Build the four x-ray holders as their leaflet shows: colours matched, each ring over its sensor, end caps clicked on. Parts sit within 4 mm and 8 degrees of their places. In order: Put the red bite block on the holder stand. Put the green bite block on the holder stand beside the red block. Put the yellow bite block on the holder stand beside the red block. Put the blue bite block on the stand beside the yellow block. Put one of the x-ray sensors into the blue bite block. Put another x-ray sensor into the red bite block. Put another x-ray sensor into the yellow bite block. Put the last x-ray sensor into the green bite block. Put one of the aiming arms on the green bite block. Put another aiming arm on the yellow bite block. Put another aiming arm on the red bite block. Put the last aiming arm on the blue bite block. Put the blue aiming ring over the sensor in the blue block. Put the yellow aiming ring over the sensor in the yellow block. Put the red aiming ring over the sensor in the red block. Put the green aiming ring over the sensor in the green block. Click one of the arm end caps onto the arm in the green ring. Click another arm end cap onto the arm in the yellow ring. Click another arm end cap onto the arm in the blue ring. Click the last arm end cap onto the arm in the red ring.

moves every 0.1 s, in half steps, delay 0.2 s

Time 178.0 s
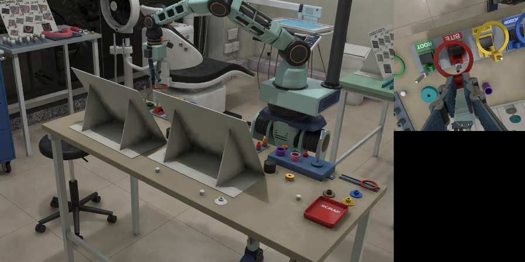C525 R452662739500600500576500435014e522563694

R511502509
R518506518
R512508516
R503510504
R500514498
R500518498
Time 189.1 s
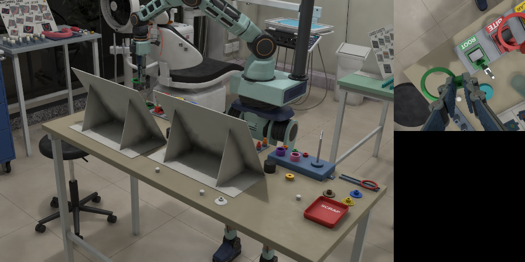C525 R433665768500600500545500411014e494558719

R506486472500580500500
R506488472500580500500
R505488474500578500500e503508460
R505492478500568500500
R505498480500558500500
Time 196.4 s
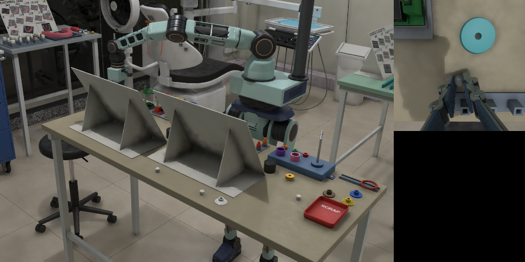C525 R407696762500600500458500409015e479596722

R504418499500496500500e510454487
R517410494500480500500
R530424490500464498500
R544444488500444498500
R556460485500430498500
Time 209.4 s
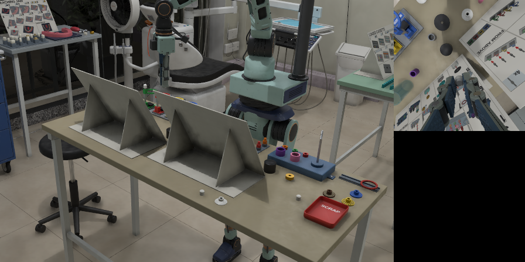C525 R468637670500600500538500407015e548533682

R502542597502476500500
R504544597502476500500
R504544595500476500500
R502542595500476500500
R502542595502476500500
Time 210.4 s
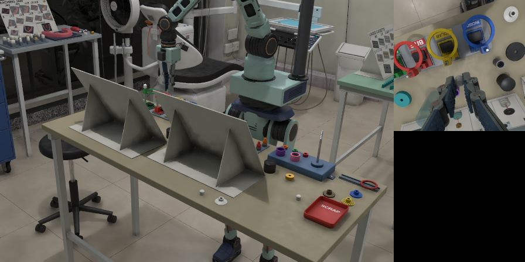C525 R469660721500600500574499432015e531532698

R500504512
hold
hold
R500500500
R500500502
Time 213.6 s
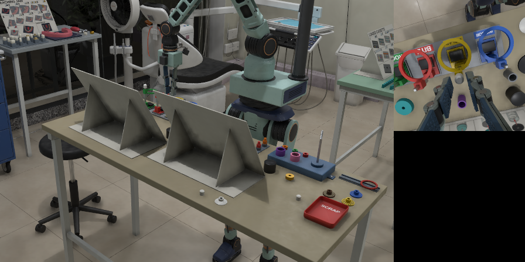C525 R470665728500600500576500435027e526534701

R539464447
R556492425e559478494
R564510411e556484491
R564514411e549488496
R564514411e545490498
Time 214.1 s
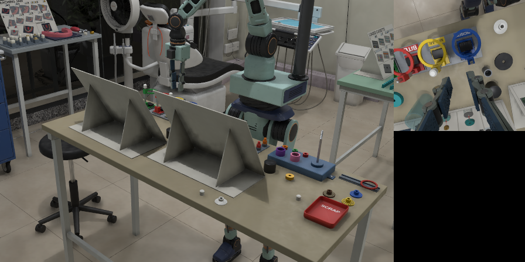C525 R480656714499600500576501435030e542527702

R564512411e541492497
R562512411
R564514411
R562514413
R564512409
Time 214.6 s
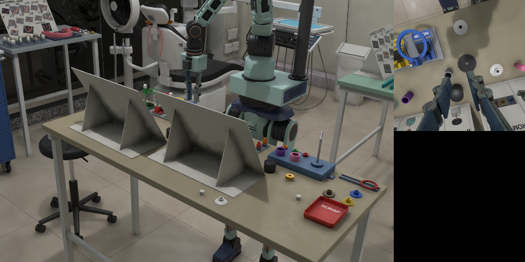C525 R498660690499600501576501435030e554524700

R564512411
R566512412
R566512412e533510466
R562512411e535514460
R564514409
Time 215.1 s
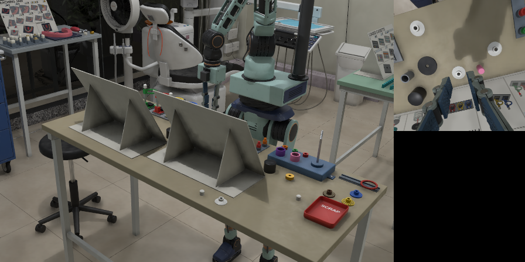C525 R516664665499600501576501435030e562525695

R562514411
R564512411
R564512409
R564512409
R562514409498500500500
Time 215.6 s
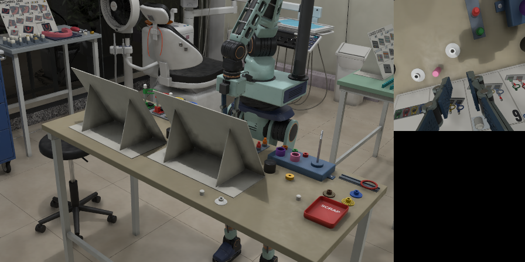C525 R534668641500600501576501435030e572530683

R562514411e542532459
R564512413e542536459
R562512411e537538460
R562514409
R564514409
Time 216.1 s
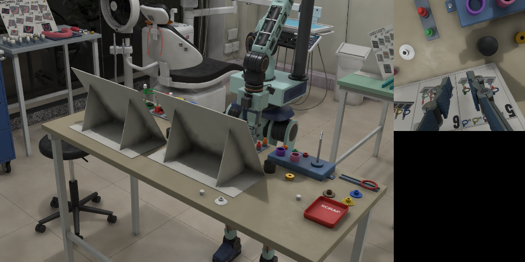C525 R552671617500600501576501435030e583539671

R564512411
R562512413
R564514411498498500500
R564514409e529560461
R564514409
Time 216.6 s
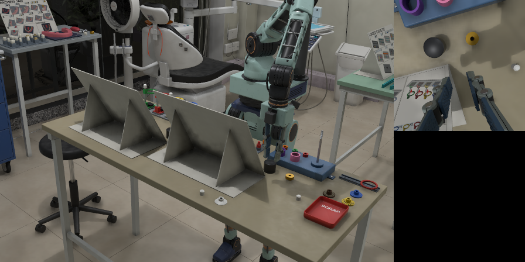C525 R569675592500600501576501435030e592552660

R560518413
R555524420
R540540441
R522554467
R508548487
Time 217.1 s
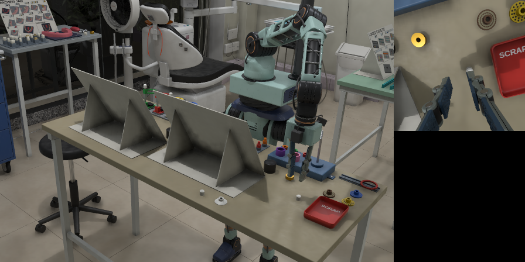C525 R586680569500600501577501436030e597571648

R501530496
R498514500
R498504500
hold
hold
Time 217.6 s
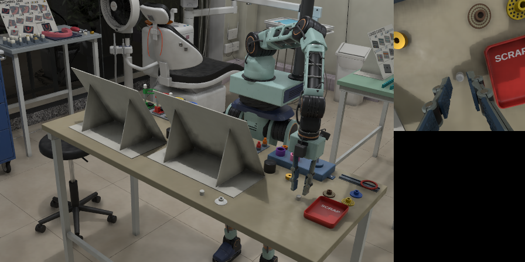C525 R588689567500600500577500436030e597580644

R500514500
R498530500
R498532498
R498524498
R500514502
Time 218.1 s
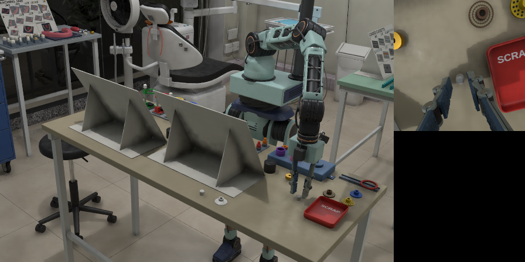C525 R588693566500600500577500436030e597582644

R500506500
R500500500
R500500500500500500478
hold
R500500500
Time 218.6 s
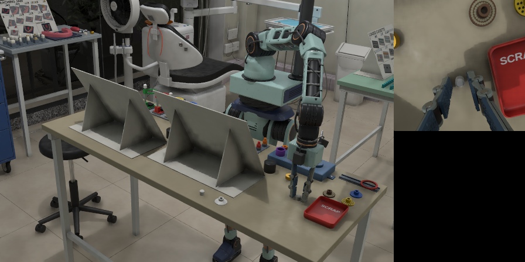C525 R588696566500600500577500436030e596584643

hold
hold
hold
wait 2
R500486500
R500468500e507484509
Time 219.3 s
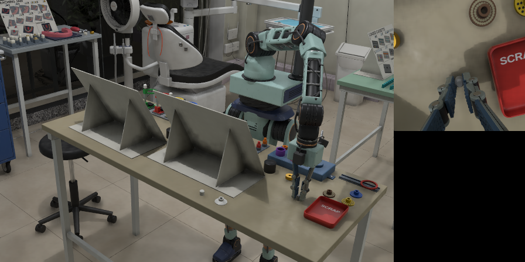C525 R588696566500600500577500436014e596584643

R500440500
R498420504
R485416520
R470434543
R455456565
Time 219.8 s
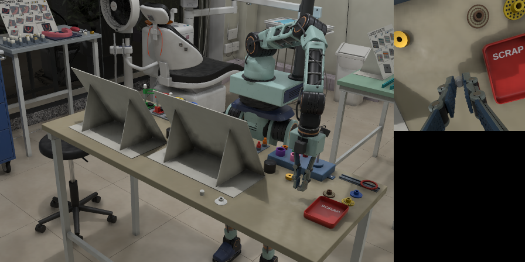C525 R588684566500600499577499436014e597577646

R445478582
R443492585e491440539
R441494585e489448537
R440494587
R438494589
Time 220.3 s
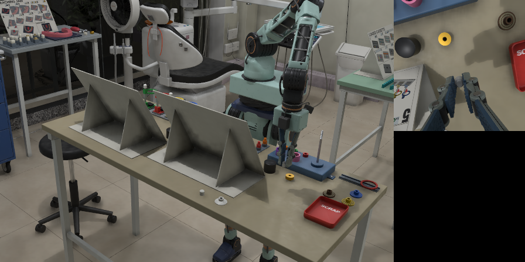C525 R575673584500600499577499436014e595557657

R440492587
R443492585
R441494585
R438494587e471466535
R441492585e471468535
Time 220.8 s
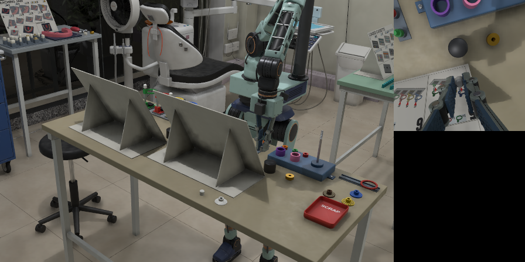C525 R559671608500600499577499436014e587543668

R440492587e467468536
R441492585e465472534
R443494585502502500500e465476534
R440494587e465478536
R440494589502500500500e463480536
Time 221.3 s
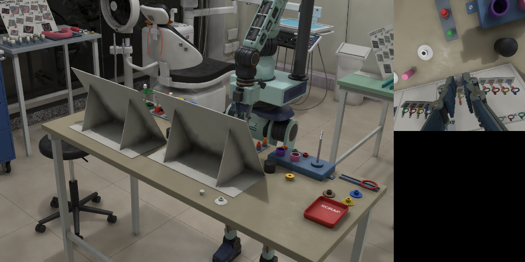C525 R542669632500600499577499436014e577533678

R440492587e463480536
R438492587e465484534
R439494583e468488530
R437494583e466490528
R435492580e469492522
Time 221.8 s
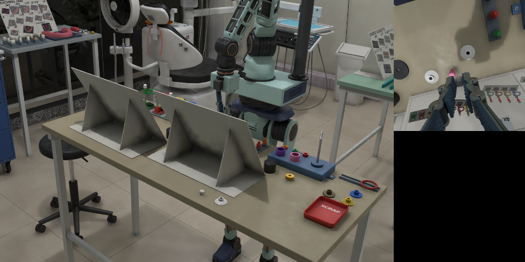C525 R525667656500600499577499436014e567527689

R433492582e467496518
R435494584e468498516
R439494585
R442494587
R446494590
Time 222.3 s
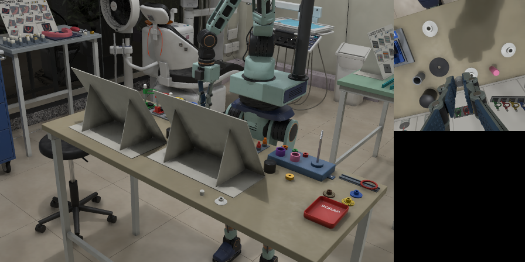C525 R507665679500600499577499436014e557525696

R448494588
R449494584
R452494574
R458494559
R473498539e477508493
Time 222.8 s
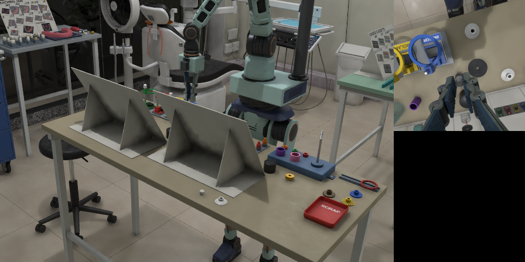C525 R492664703500600499577500436014e548525701

R483498524e485506492
Re494504497
R498500504
hold
hold
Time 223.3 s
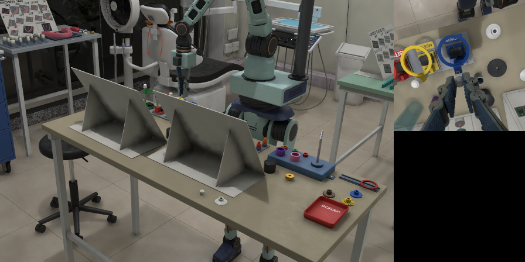C525 R485663713500600500577500436014e542527701

R507502507
R512506514
R509508511
R503510504
R500512500500500498500
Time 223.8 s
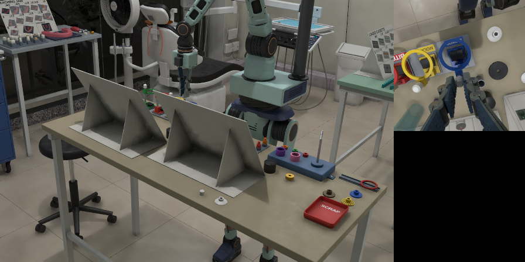C525 R487664715499600500577501436014e542526702

R500514500
R496520498
R497522496
R499514496
hold
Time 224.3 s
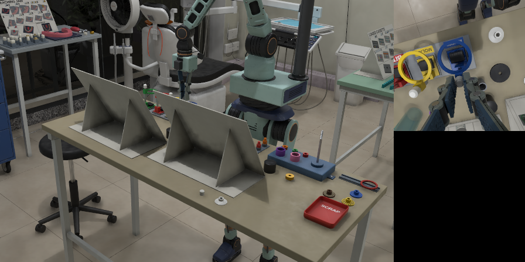C525 R486668715500600500576500436014e539528700

R500502500
R500494500
R500492500
hold
hold
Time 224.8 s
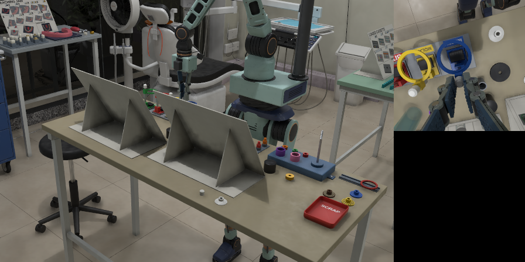C525 R486667714500600500577500436014e538528700

hold
R502504500
R502508500500500500515
R500506500500500500512
hold
hold
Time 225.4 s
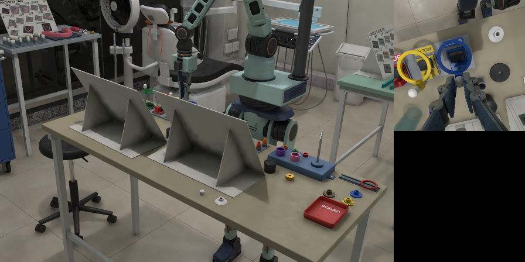C525 R486668714500600500577500436015e538528700

hold
hold
R500486500
R500466498
R501438490
R501418480500504500503
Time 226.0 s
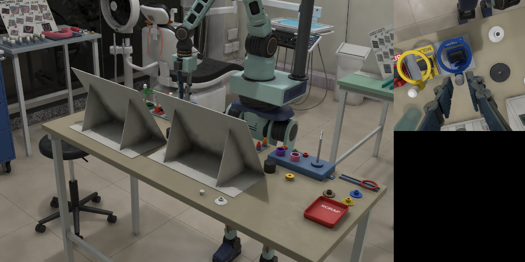C525 R486667714500600500577500436027e539528700

R498416455500508500500
R495426431500510500500
R489448412500512498500
R487464397500514498500
R490474390500516500500e504510450
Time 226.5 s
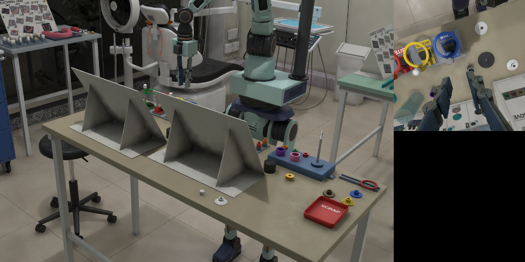C525 R486647705499600500573500432030e554522711

R494478390500516500500
R502478393500514500500
R505480396498514500500
R511478399498514500500
R514480407498514500500
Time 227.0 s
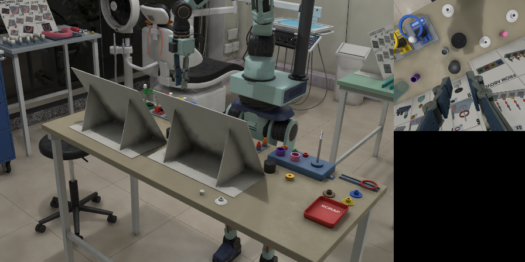C525 R484639676500600501563501422030e556524699

R512484425498510500500
R511488447498508500500
R522488456498508500500
R534484454498510502500
R541478435500514502500
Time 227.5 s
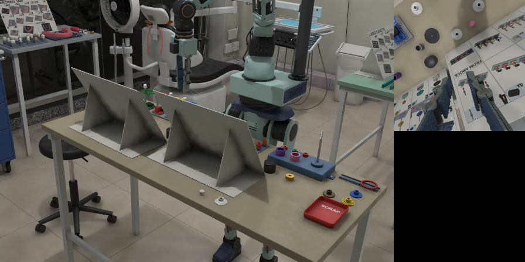C525 R488634654500600500554500416030e558527690

R537476416500516500500e523514465
R527476403500518498500
R518476395500518500500
R514476395498516500500
R514476393498516500500
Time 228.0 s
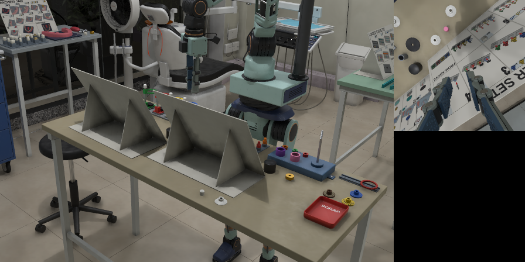C525 R497628634500600500542500409030e564530684

R512476393498516500500
R512480395498516500500
R513494397498516500500
R513516397498516500500
R509548412498514500500
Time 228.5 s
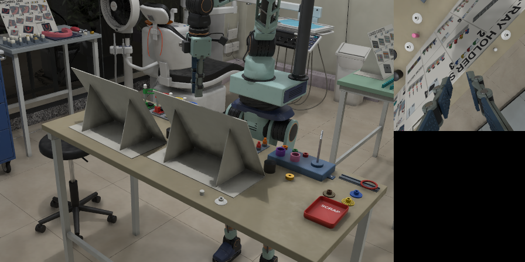C525 R501622605500600500527500404030e562541667

R507574432498510502500e493560449
R504592452498508502500e499554458
R505602462498506500500e500550466
R502606470498504500500
R502606470498504502500
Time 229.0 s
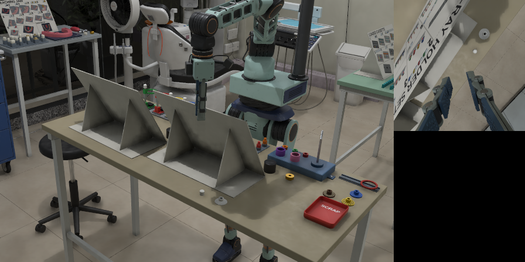C525 R504636583500600501516501401030e559558651

R504606470498504502500
R504606472498504500500
R501604474498504500500
R501602476498504502500
R502592482e495558479
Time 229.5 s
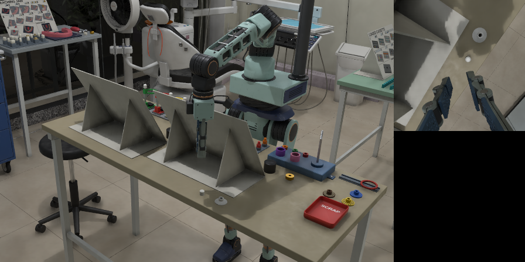C525 R505665575500600501511501401030e556574643

R502572488498502500500e496548485
R499552494
R498532498
R500514500
hold
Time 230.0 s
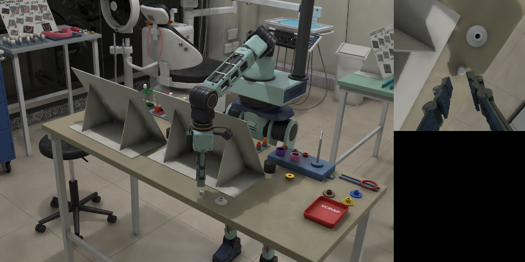C525 R506688571500600501509500400030e554589638

hold
hold
R504504497
R509512495
R509522495
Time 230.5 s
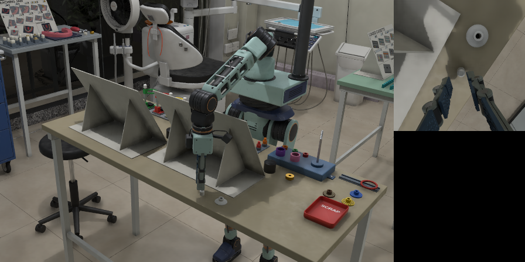C525 R506690571500600500509500400030e554589638

R506528497
R502524498
R500516500
R500508500
hold
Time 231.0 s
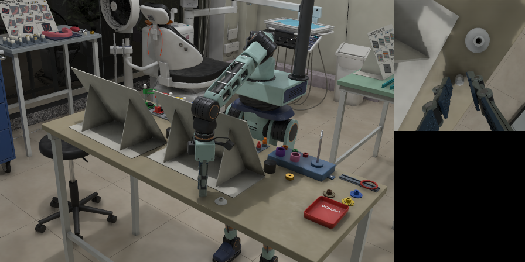C525 R507695570500600500509500400030e554593637

hold
R500500500500500500478
hold
hold
hold
hold
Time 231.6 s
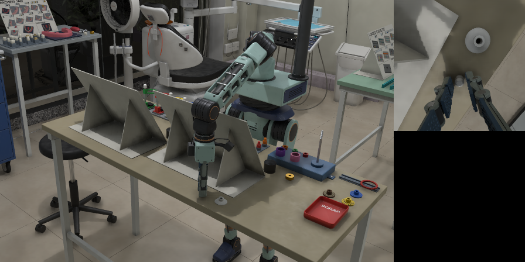C525 R508696570500600500509500400020e554593637

hold
hold
hold
R500486500
R500466500
R500436500
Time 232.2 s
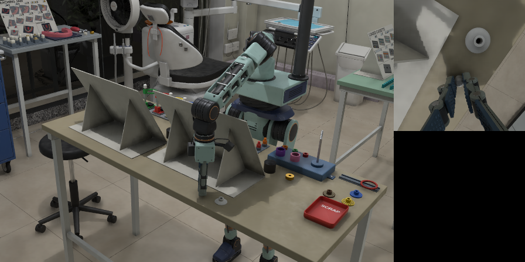C525 R508696570500600500509500400014e554593637

R500414500
R500398502
R499396506e506452515
R496396512e508452517
R495396520502498500500
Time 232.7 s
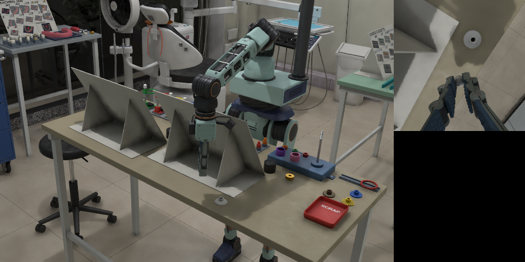C525 R507675570500600499509499400014e555582639

R492400531502494500500
R486402543502494500500
R483410552500494498500
R480412558500492498500
R480414562502492500500
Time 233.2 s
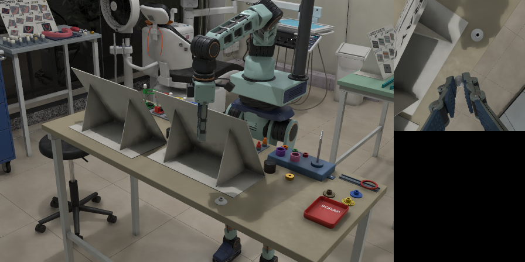C525 R505647578499600499512500401014e558566646

R482418564502492500500e509448539
R479428572502490500500
R475436582502490498500
R470460591502488498500
R467486597502488500500
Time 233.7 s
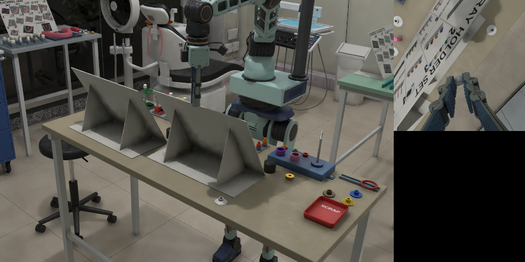C525 R499625597500600499521499402014e560549659

R469508599502488500500
R469522599502486500500
R469530599502486500500e497474538
R469532597502488500500
R470532595502488500500
